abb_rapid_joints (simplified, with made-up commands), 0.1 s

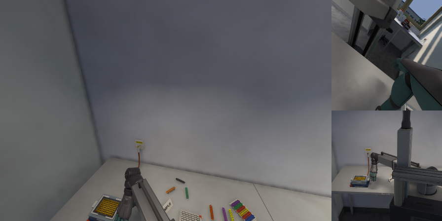R joints -60 87 197 26 -111 -129, 288 547 114, 4 -1 -100, -97 -23 -4, 93, tips 15 -31 109, 21 125 104, 4 125 109, -13 126 105, -30 119 83. Torso joints 705. Base. Camera 38 214 877, 85 41 -34, 43 -90 0
MoveAbsJ [-60.3,87.0,196.5,25.8,-110.8,-128.5], v10, fine, tool0;
g_MoveTo 93.1;
Set_thumb [15.2,-30.9,109.2];
Set_index [21.4,124.5,104.5];
Set_middle [4.4,125.1,108.9];
Set_ring [-13.1,125.8,105.1];
Set_little [-30.2,119.3,83.0];
Set_torso [705.5];
Set_base [0.0,0.0,0.0];

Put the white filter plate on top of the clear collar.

MoveAbsJ [-60.3,86.9,196.7,25.8,-110.8,-128.5], v300, fine, tool0;
g_MoveTo 92.9;
Set_thumb [15.1,-30.7,109.0];
Set_index [21.3,124.1,104.3];
Set_middle [4.5,124.8,108.8];
Set_ring [-13.0,125.8,105.1];
Set_little [-30.1,119.7,83.0];
Set_base [-0.8,-59.5,0.0];
